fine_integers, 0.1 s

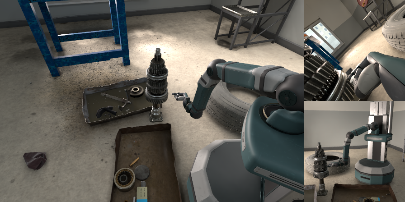R 560 -375 284, 99 -5 -12, -6 -99 -9, 0, tips 21 44 80, 18 47 124, 6 44 75. Camera 267 544 1083, 33 -66 -67, -89 -46 1
56026,-37522,28382,-23241,1595,-20633,0,2113,4373,8033,1767,4697,12429,608,4365,7450

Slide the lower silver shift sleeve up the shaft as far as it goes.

58114,-37399,28436,-23141,1315,-20538,0,2113,4385,8001,1753,4780,12486,616,4325,7491
